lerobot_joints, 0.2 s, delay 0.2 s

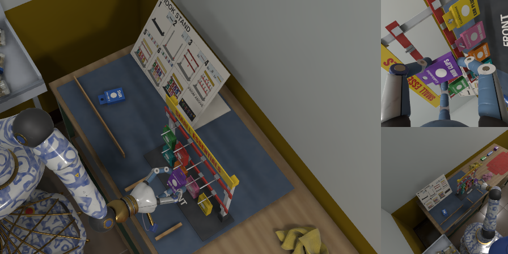R joints 48 38 -19 111 -73 -71 -83, 500 -378 227, 95 3 -30, -17 87 -47, 57, tips 0 -37 146, 31 18 147, -32 18 147. Torso joints 586. Base. Camera 151 -872 1674, 30 38 -87, 84 -54 5
{"j1.pos": 47.7, "j2.pos": 38.1, "j3.pos": -18.6, "j4.pos": 110.8, "j5.pos": -72.7, "j6.pos": -71.1, "j7.pos": -83.2, "grip.pos": 40, "thumb_x.pos": 0.0, "thumb_y.pos": -37.1, "thumb_z.pos": 146.5, "index_x.pos": 31.4, "index_y.pos": 17.9, "index_z.pos": 146.8, "middle_x.pos": -31.8, "middle_y.pos": 18.2, "middle_z.pos": 146.6, "t1.pos": 586.0, "forward.pos": 0.0, "left.pos": 0.0, "turn_left.pos": 0.0}

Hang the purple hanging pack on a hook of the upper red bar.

{"j1.pos": 46.7, "j2.pos": 39.6, "j3.pos": -17.7, "j4.pos": 108.6, "j5.pos": -71.7, "j6.pos": -70.2, "j7.pos": -83.4, "grip.pos": 30, "thumb_x.pos": 0.0, "thumb_y.pos": -32.2, "thumb_z.pos": 145.5, "index_x.pos": 28.2, "index_y.pos": 15.7, "index_z.pos": 146.3, "middle_x.pos": -26.8, "middle_y.pos": 13.2, "middle_z.pos": 145.5, "t1.pos": 586.0, "forward.pos": 0.0, "left.pos": 0.0, "turn_left.pos": 0.0}
